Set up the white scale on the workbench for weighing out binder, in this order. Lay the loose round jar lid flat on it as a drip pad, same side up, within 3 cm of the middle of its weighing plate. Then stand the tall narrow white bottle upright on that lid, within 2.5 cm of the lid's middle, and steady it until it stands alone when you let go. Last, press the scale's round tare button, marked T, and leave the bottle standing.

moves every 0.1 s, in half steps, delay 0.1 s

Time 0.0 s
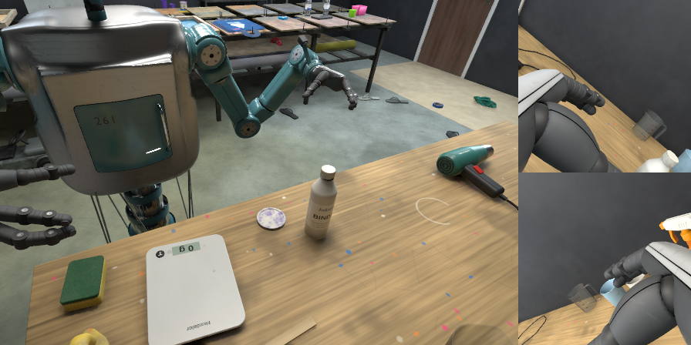C537 R438567327590518539540500408096t515488623i521606624m504606625e345612363 L549576433470525408405498530096t515512623i521394624m504394625e494620485

hold
Lm500502500
Li498500500m500519499
Li496500500m500544485
L500500500i495500500m501555462
Lm502542456
Li498500500m502519468
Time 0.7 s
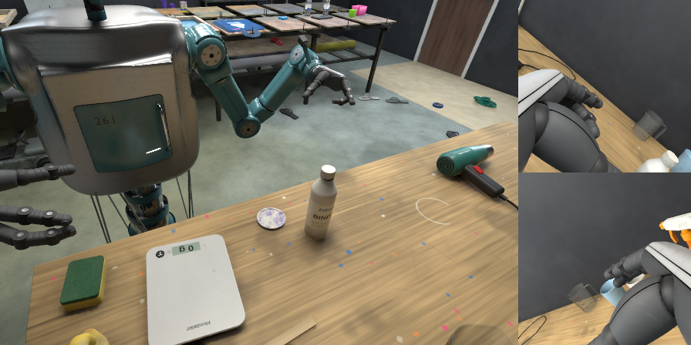C537 R438567327590518540540500408096t515488623i521606624m504606625e345612363 L549576433470525408405498530077t515512623i517395624m505446600e494620485

hold
Lm500502493
Lm500500495
L493500496504498499500
L482500490511496498500
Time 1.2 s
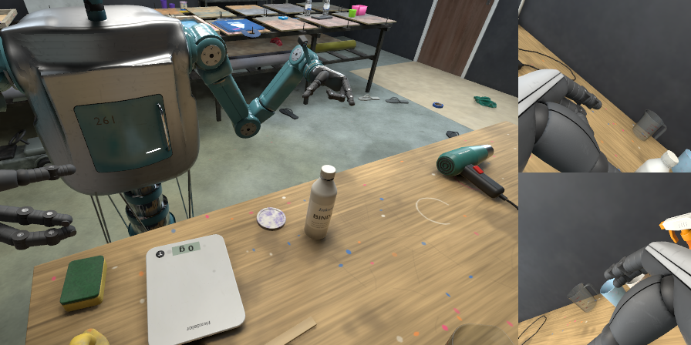C537 R438567327590518540540500408096t515488623i521606624m504606625e345612363 L549576433471525408405498530072t515512623i516395624m506457575e494620485

L484498478520492496500
L497498465527488496500
L516498442528488497500
L527498414527490496500
L521498395520490496500
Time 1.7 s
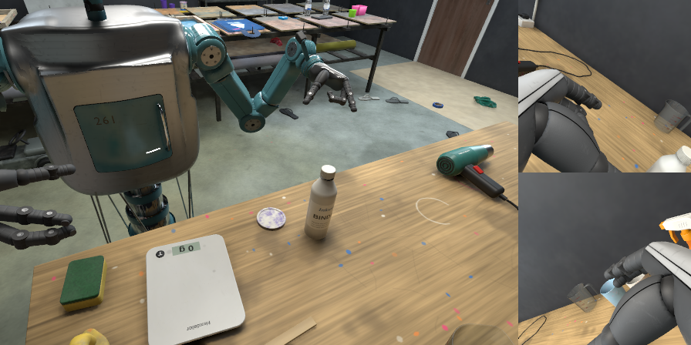C537 R438567327590518540540500408096t515488623i521606624m504606625e345612363 L550576423479544413402495521072t515512623i516395624m506456574e499617489

L505498387516492497500
L486498387511494498500
L475498390509496499500
L463498392507496498500e555470445
L453498397507496498500
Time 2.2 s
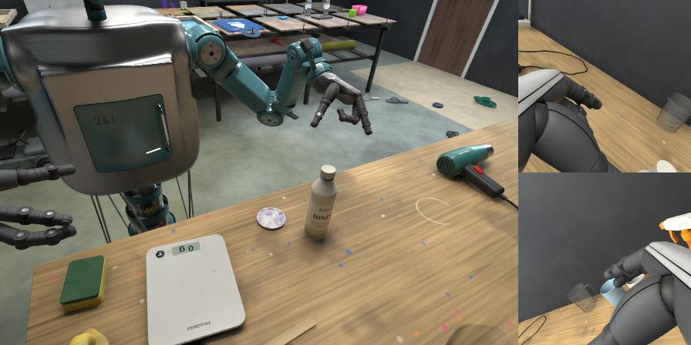C537 R438567327590518539540500408096t515488623i521606624m504606625e345612363 L548577394484556418401494515072t515512623i516395624m506456574e517607483

L443498402507496498500
L435500408507496498500
L424500413507496498500
L417500421506498500500
L410500429508498501500
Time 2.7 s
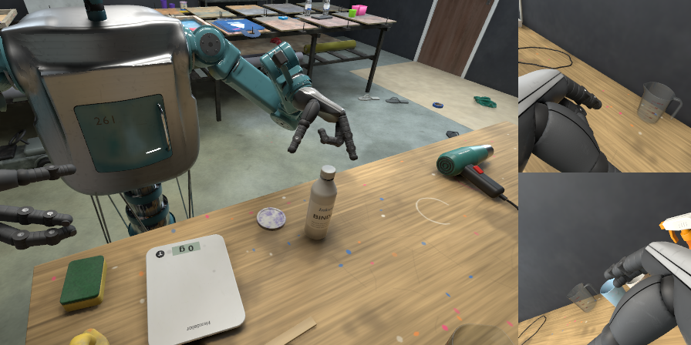C537 R438567327590518539540500408096t515488623i521606624m504606625e345612363 L532577370489561422401495511072t515512623i516395624m506456574e528599462

L405504438509498499500
L409506452509498499500
L421510466509498499500e491474429
L432512477509498499500e535422461
L443524489511498499500e558386480
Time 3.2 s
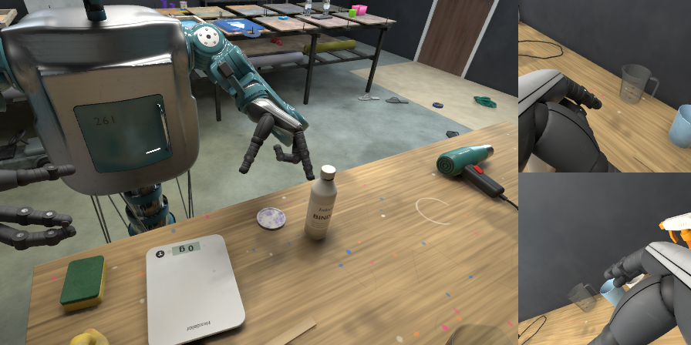C537 R438567327590518540540500408096t515488623i521606624m504606625e345612363 L512578357491567426400495508072t515512623i516395624m506456574e524596434

L452554509515494499500e550388490
L467582529522492499500e533418497
L494596542523492500500e519468517
L515598548522492499500e514510534
L524596553522492499500e510524544
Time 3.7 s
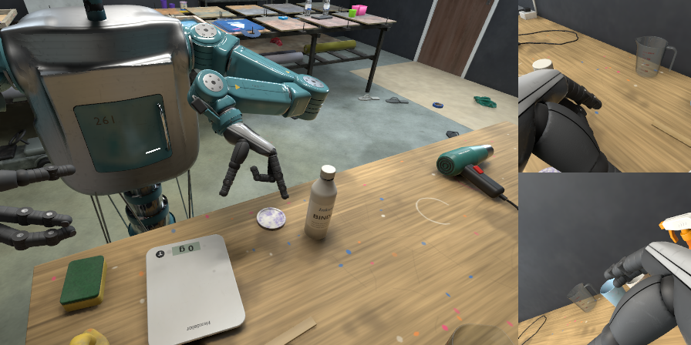C537 R438567327590518540540500408096t515488623i521606624m504606625e345612363 L502596362497578437400497500072t515512623i516395624m506456574e534575432

L525592557522492499500
L523584563520494498500
L519578568518494498500
L513568561515494499500
L508554551511494498500
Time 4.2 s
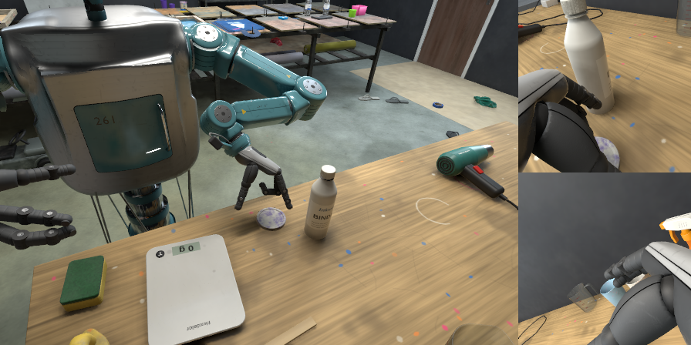C537 R438567327590518540540500408096t515488623i521606624m504606625e345612363 L508619379502587451400499493072t515512623i516395624m506456574e536581445

L506538538509496499500
L504524525
L502510511e502494505
hold
hold
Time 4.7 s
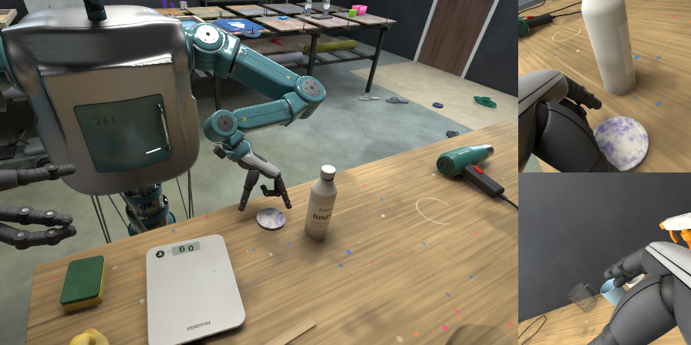C537 R438567327590518540540500408096t515488623i521606624m504606625e345612363 L509627386504589456400500491072t515512623i516395624m506456574e537583451

Lt500499500i500501500
L503502499t500498501i500502501
L505506498503500499500t500498501
L508508496
L508508496
L508510496
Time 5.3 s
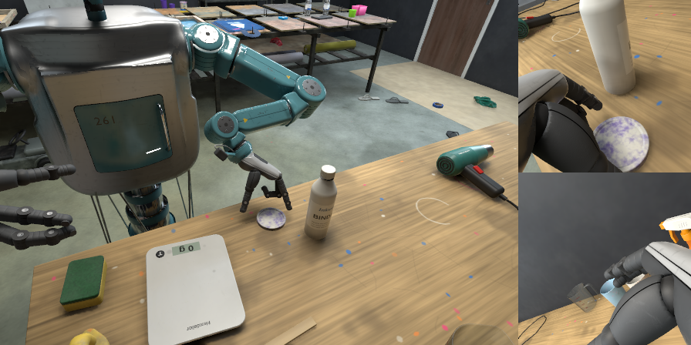C537 R438567327590518540540500408096t515488623i521606624m504606625e345612363 L510628386504590457400500491069t515511624i516396624m506456574e537583451

L507510498
L507508498
L508508496
L508508496
L508510496
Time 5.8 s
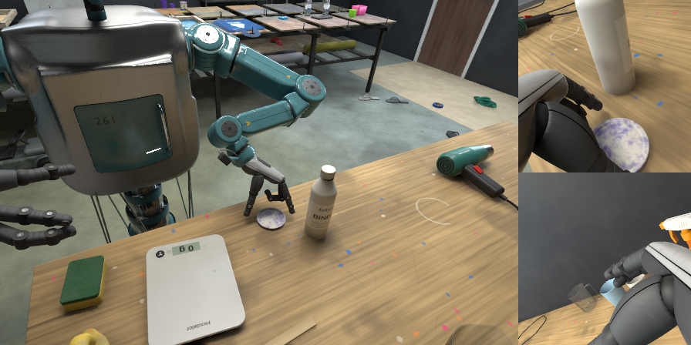C537 R438567327590518540540500408096t515488623i521606624m504606625e345612363 L512630385504590457400500491069t515510624i516397625m506456574e537583452

L505510498
L503510499
L500510500
L500512500
L500512500
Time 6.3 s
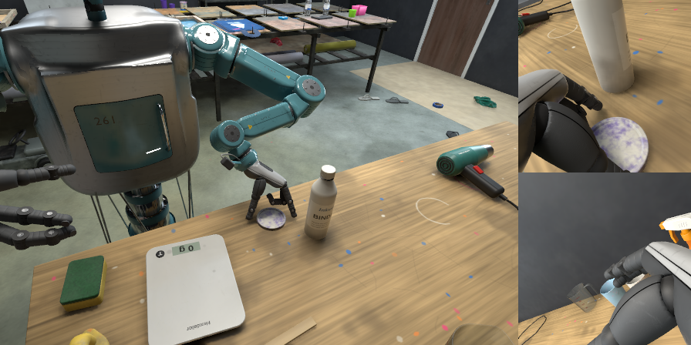C537 R438567327590518540540500408096t515488623i521606624m504606625e345612363 L513632384504590457400500491069t515510624i516397625m506456574e537583453

L500512500
L500512500
L500512500
L500500500i499501500
Lt499499500
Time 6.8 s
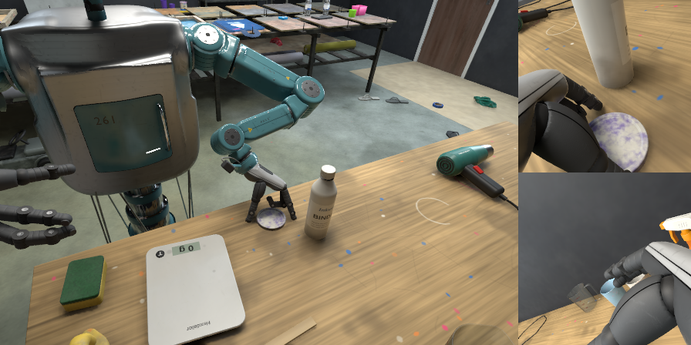C537 R438567327590518540540500408096t515488623i521606624m504606625e345612363 L513635385504590456400500491069t516511624i516396624m506456574e537584453

hold
Lt499499500
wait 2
Lt499495501i500504501
L500500500t499494501i500505501
Lt499491501i500508501
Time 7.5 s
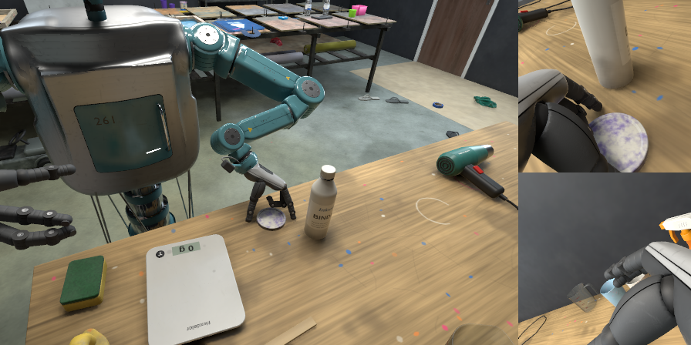C537 R438567327590518540540500408096t515488623i521606624m504606625e345612363 L513634384504590457400500491068t516510623i515398625m506456574e537584453

Lt499488501i500512501
Lt499486500i500513500
Lt499487500i500512500
Lt499496500i500503500
Lt499491501i500508501m500500498
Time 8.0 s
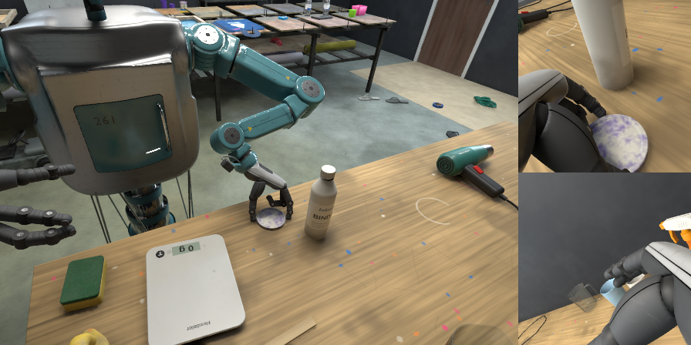C537 R438567327590518540540500408096t515488623i521606624m504606625e345612363 L513634384504590456400500491050t516498624i515410625m506456574e537584453

Lt499485500i500514500m500500497
Lt500483500i501516500m500500497
Lt500482500i501517500m500500497
Lm500500497
Lm500500497
Li500517499m500500497
hold
L501504498m500500497
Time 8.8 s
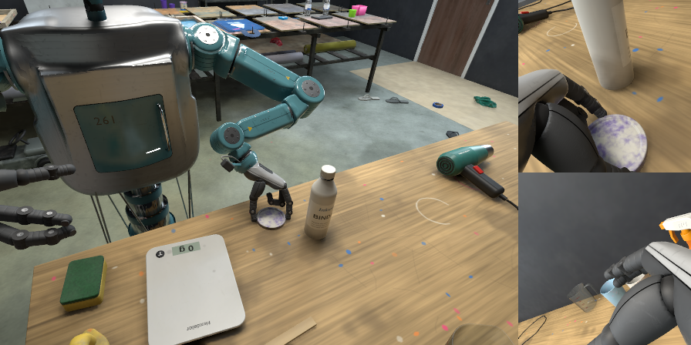C537 R438567327590518540540500408096t515488623i521606624m504606625e345612363 L513634385504590456400500491048t517497625i516412626m506456568e537584453

L496488492500502500500
L489468483500508500500t499482500m500500497
L474448466500514500500
L458440450500518500500
L442454436500522500500m500499499e481498426
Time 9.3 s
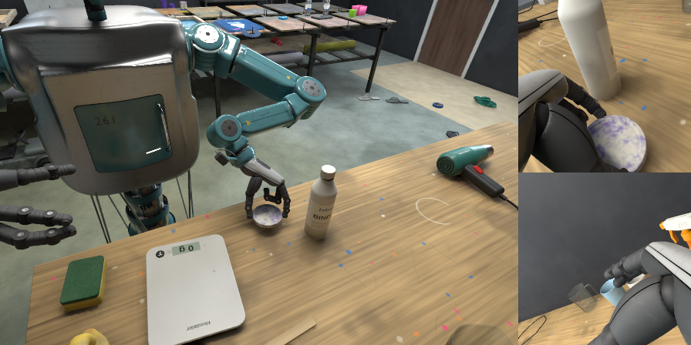C537 R438567327590518540540500408096t515488623i521606624m504606625e345612363 L509626379501590456400500498048t515497625i515412625m506456564e537583450

L430478427500524500500e472504416
L426492421500522500500e462510415
L427496416500522500500e456510419
L431498413500522500500e455504423
L436500410500520500500e455500429
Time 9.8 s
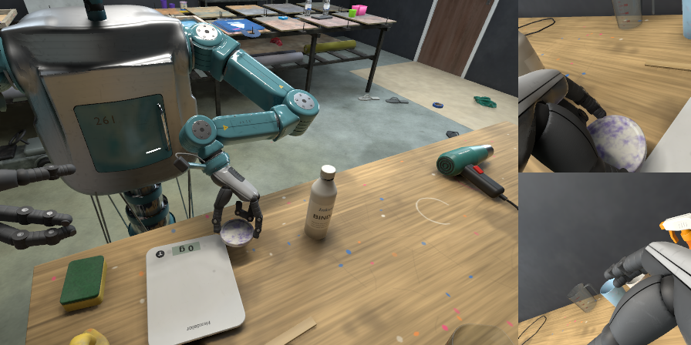C537 R438567327590518539540500408096t515488623i521606624m504606625e345612363 L491621359492590458402500518048t515496625i515412625m506455563e529584429

L438500409497520501500e453498435
L440504411497520501500e453498441
L448514425497518501500e457500453
L458526439500516500500
L472526459500512500500
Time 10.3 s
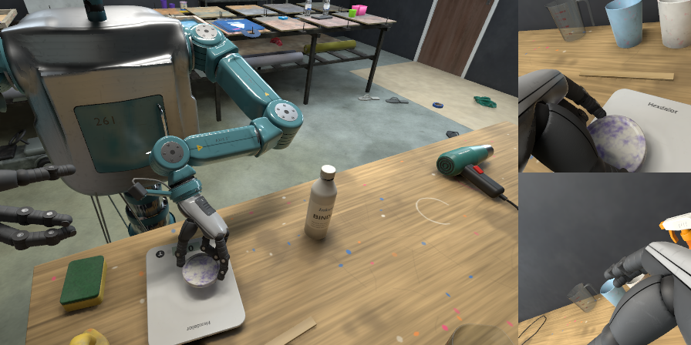C537 R438567327590518540540500408096t515488623i521606624m504606625e345612363 L477623338486590459406500533048t515496625i515412625m506455563e517584412

L483522475497508501500
L493514489497504501500
hold
L500502500
hold
hold
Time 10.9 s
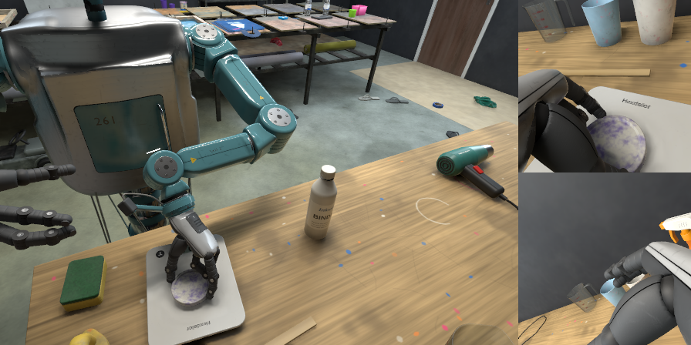C537 R438567327590518540540500408096t515488623i521606624m504606625e345612363 L472627332483590460408500539048t515496625i515412625m506455563e512585409

L500502500
L500506500500502500500t501482500
L500508500
L502510501
L500512500
L500512500
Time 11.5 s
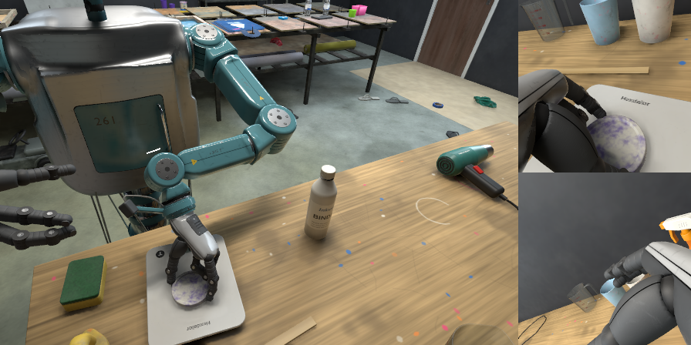C537 R438567327590518540540500408096t515488623i521606624m504606625e345612363 L472629332482590460408500540048t515496625i515412625m506455563e512586409

L500500500
hold
hold
hold
hold
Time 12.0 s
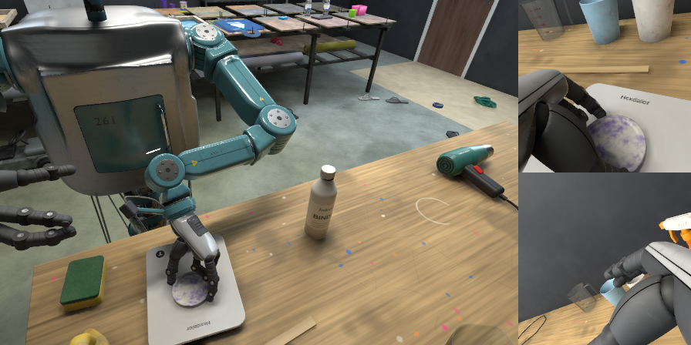C537 R438567327590518540540500408096t515488623i521606624m504606625e345612363 L472629332482590460408500540048t516496625i515412625m506455563e512587409

hold
Lt501488500i501511500
Lt500496500i500503500
Lt500501500i500499500
Lt500501500i500499500
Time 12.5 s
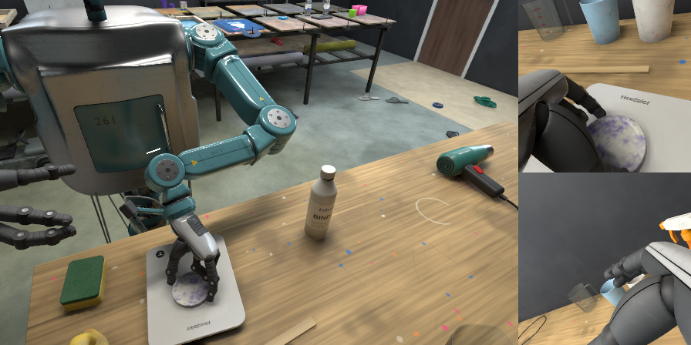C537 R438567327590518540540500408096t515488623i521606624m504606625e345612363 L472629332482590460408500540049t516497625i515411625m506455563e512587409

Lt500502500i500499500
Lt500502500i500498500
Lt500507500i500493500m500501502
Lt500512499i501491500m500501506
Lt500509499i501491499m500502507
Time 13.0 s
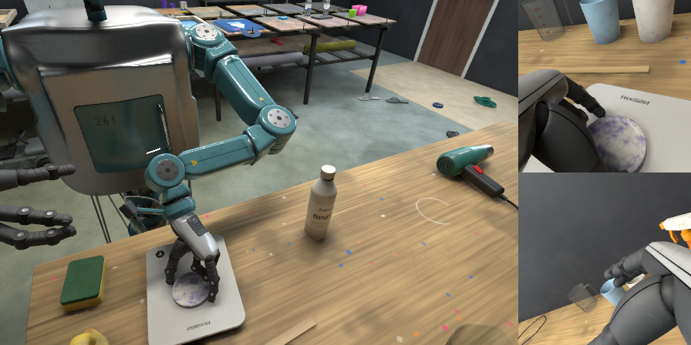C537 R438567327590518540540500408096t515488623i521606624m504606625e345612363 L472629332482590460408500540055t516501625i515407625m506455563e512587409

Li500494499m500501507
Lm500500505
Lm500499504
hold
hold
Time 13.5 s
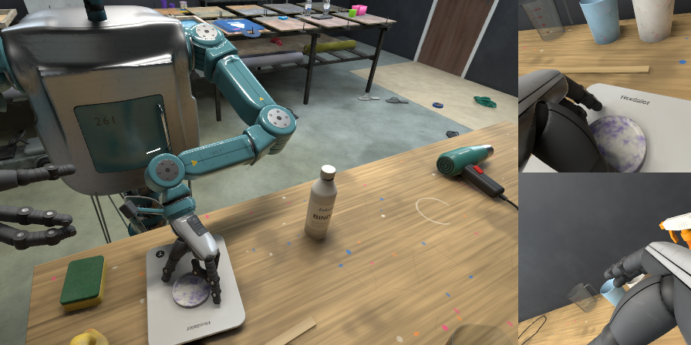C537 R438567327590518540540500408096t515488623i521606624m504606625e345612363 L472629332482590460408500540068t516510624i515397624m506457573e512587409

hold
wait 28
L505480504t499502500i500498500
L510458508497498501500t500503499i501497499
L517434512497496501500
L521418518497496501500i500499500e525464502
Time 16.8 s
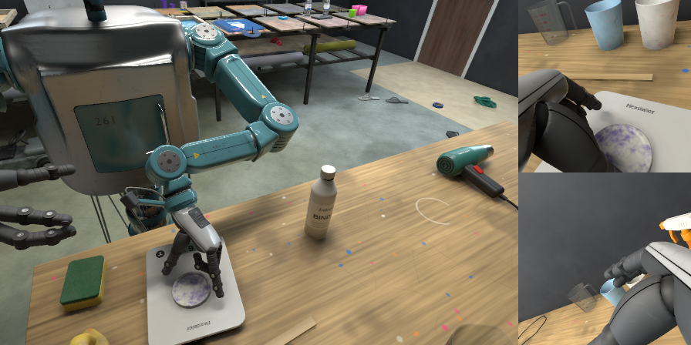C537 R438567327590518540540500408096t515488623i521606624m504606625e345612363 L474623333482589459408500539071t515512623i515396624m506456574e514585410

L528408522e532456507
L535408527497496501500e536456512
L548418538497496501500
L558428546497496501500
L567436551497496501500
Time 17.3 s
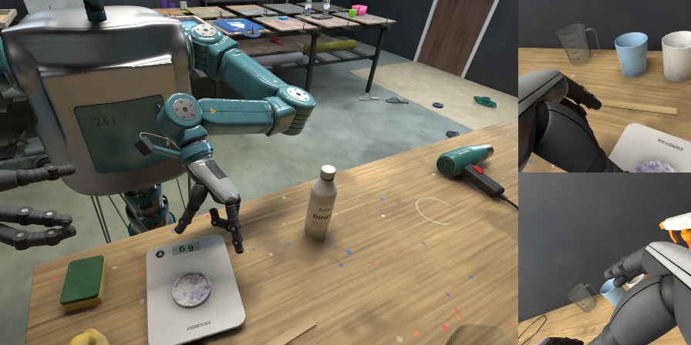C537 R438567327590518540540500408096t515488623i521606624m504606625e345612362 L483601341483588456407500536072t516513623i515395624m506456574e523575413

L570442554497496501500
L570444554498496499500e551466568
L572446556498496499500e547464573
L575454558497496501500e543470585
L578466561497496501500e537478595
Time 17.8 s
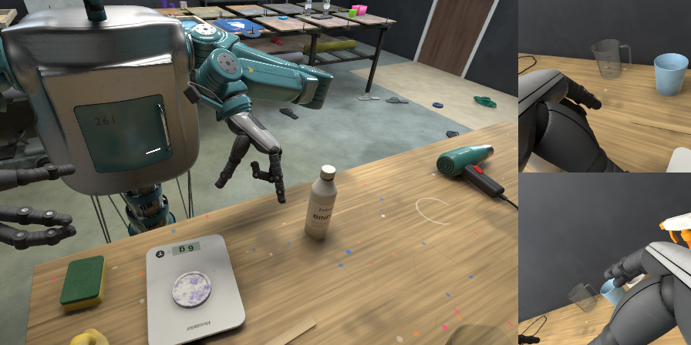C537 R438567327590518540540500408096t515488623i521606624m504606625e345612363 L502585355484587453406501533073t516513623i515394624m506456574e536567431

L580478562497496501500e532478608
L582488564497496501500
L583492565497496501500
L583496565497496501500
L583502565497496501500
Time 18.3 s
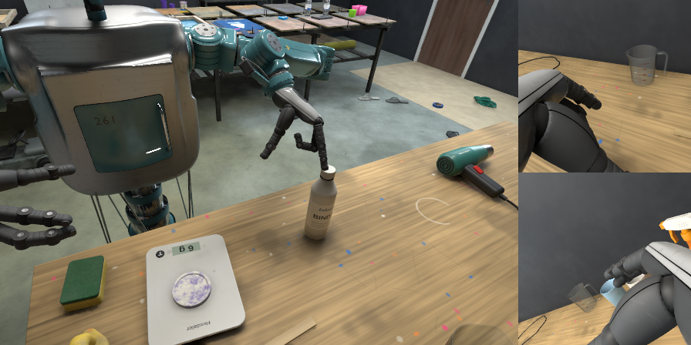C537 R438567327590518540540500408096t515488623i521606624m504606625e345612363 L523581372485585450404500529073t516513623i515394624m506456574e543562460

L580506562497496501500
L568510553497496501500
L557514543
L540512531500498500500
L526508522
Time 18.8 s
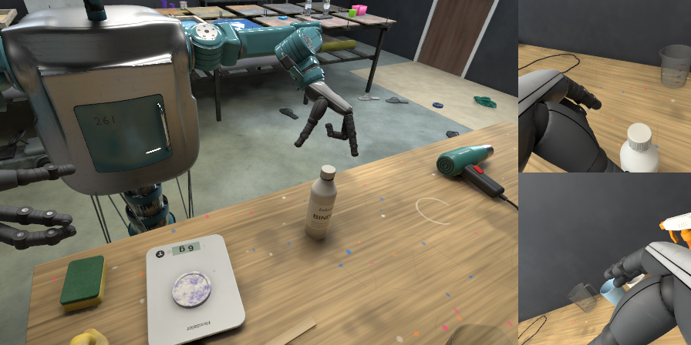C537 R438567327590518540540500408096t515488623i521606624m504606625e345612363 L540583385485584448404500527073t516513623i515394624m506456574e538552488

L513504511
hold
hold
hold
L500500500
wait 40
Li501500500m500500501
Li502500500m499499511
Li504500500m499491531
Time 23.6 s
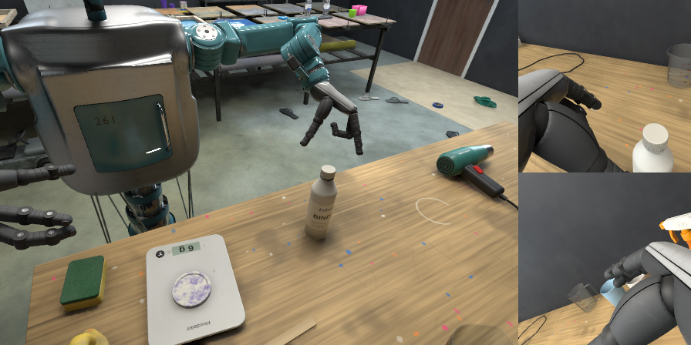C537 R438567327590518540540500408096t515488623i521606624m504606625e345612363 L543584388486584448404500526073t516513623i515394624m506456574e537550493

Li505499501m498463547
Lm499441538
Lm499447519
Lm500473502
Lm500489500
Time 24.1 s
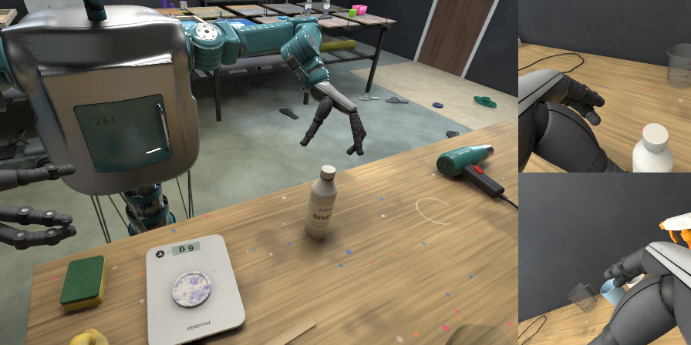C537 R438567327590518540540500408096t515488623i521606624m504606625e345612363 L543584388486584448404500526096t516513623i521395624m504404626e537550493

Lm500496500
L499508496t499492502i500506501m500507501
L496520486t499486502i500511501m500512500
L494538475t500492501i500511500m500511500
L491556465t500496500m500504500
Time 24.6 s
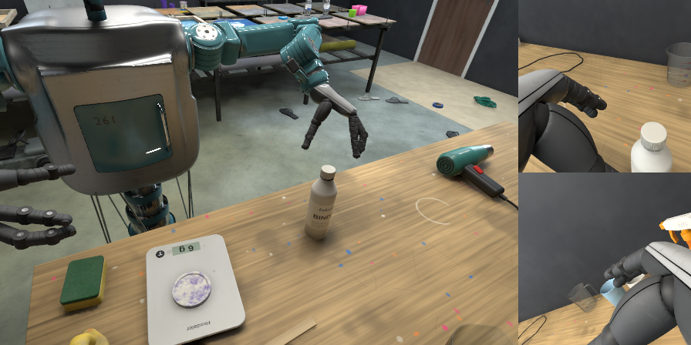C537 R438567327590518540540500408096t515488623i521606624m504606625e345612363 L543585388486584448404500526094t515508624i521400626m504399626e537551491

L490564461498500499500t500497500i500500499m500503500
L490566463t500499500i500499500m500501500
L490560467t500492501i500505501m500503500
L491550471t500499500i500502500m500501500
L495538479t500496500i500503500m500502499
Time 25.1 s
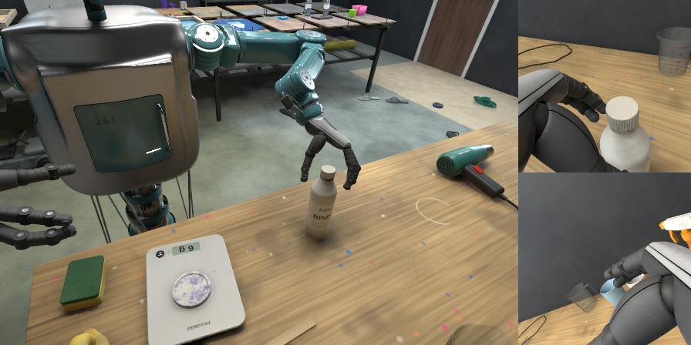C537 R438567327590518540540500408096t515488623i521606624m504606625e345612363 L541601378486584447404500526076t515499625i521408626m504407626e541559481

L496526486t501487500i500508500m500505499
L497514490t500500499i500501500m500501500
Li500497500m500499501
L500502500t499508499
Lt500504500
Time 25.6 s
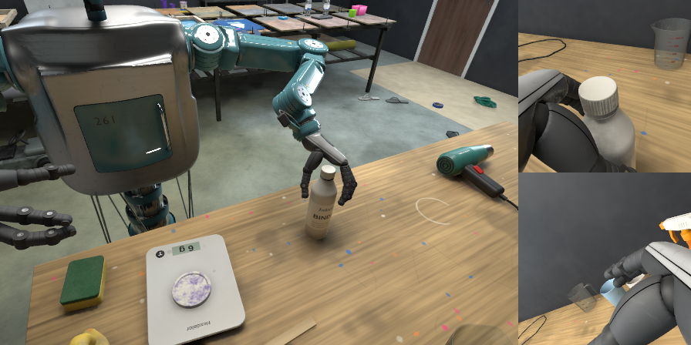C537 R438567327590518540540500408096t515488623i521606624m504606625e345612363 L540607374486584447404500526068t515494624i521412626m504410625e541563477

Lt500493500i500506499m500506499
Lt500487500i500510499m500512499
Li500511500m500512500
Lt500499500i500503500m500504500
Lt500495500i500504500
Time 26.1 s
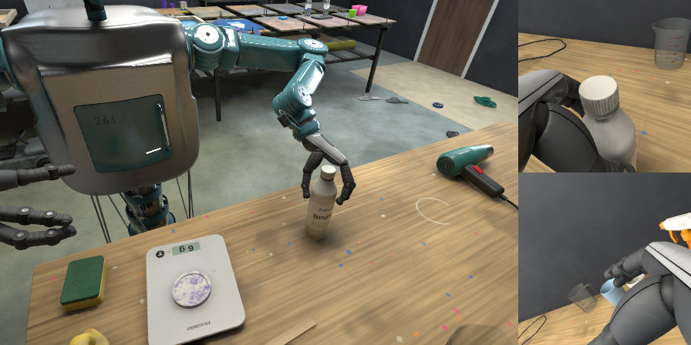C537 R438567327590518540540500408096t515488623i521606624m504606625e345612363 L540607374486584447404500526054t515487624i521418625m504419625e541563477

Lt501485498i500509499m500502499
Lt502475496i500515498m500506499
Lt502477496i500515498m500507499
Lt502474495i500519497m500511498
hold
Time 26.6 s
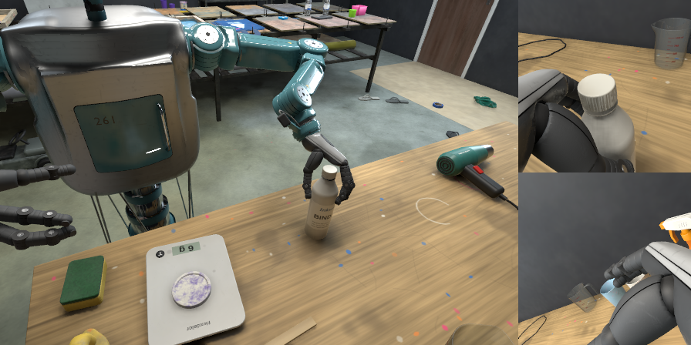C537 R438567327590518540540500408096t515488623i521606624m504606625e345612363 L540607374486584447404500526049t515484624i521421625m504420625e541563477

hold
Lt502473494
hold
L498496499
L495482496
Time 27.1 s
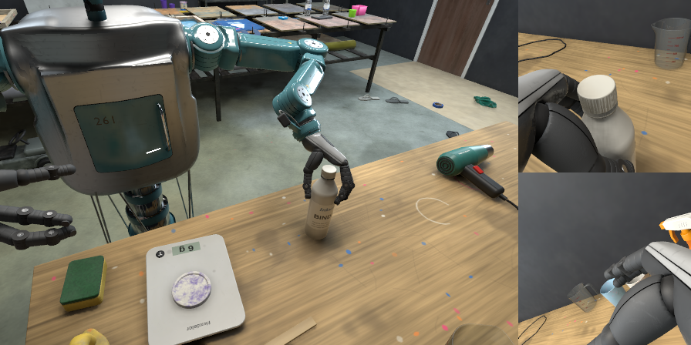C537 R438567327590518540540500408096t515488623i521606624m504606625e345612363 L540607374486584447404500526048t515485624i522423625m504421625e541563477

L490464492499504502500
L477444486500508500500e505488487
L463432479500508500500
L441444463500510500500
L422466450500512500500
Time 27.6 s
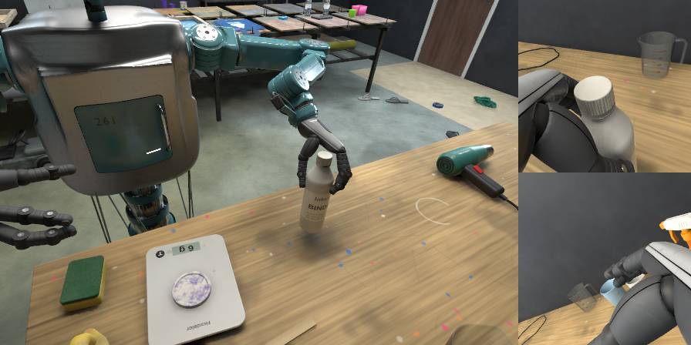C537 R438567327590518540540500408096t515488623i521606624m504606625e345612362 L534596370483584448405500531048t515484624i522423625m504421625e542562473

L411484444500512500500
L410492443500510500500
L409496445502510501500e483522397
L410494443501510498500e478514397
L410494443501510498500e471512399
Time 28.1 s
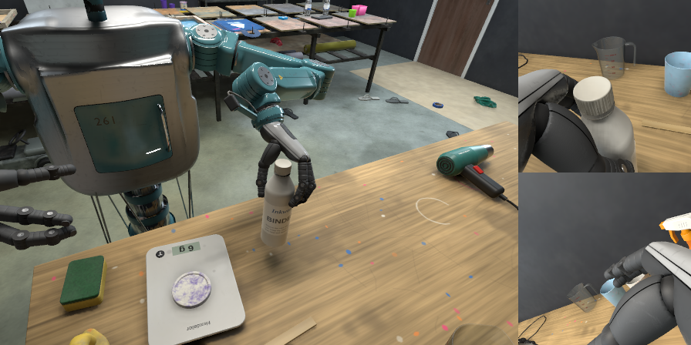C537 R438567327590518539540500408096t515488623i521606624m504606625e345612363 L511592356478584451408500540048t515484624i522423625m504421625e541569449

L409496445500510500500e464512403
L409494445500512500500e457508409
L411496446500512500500e452506413
L415498447500510500500e449504421
L420506451502510501500e448504429
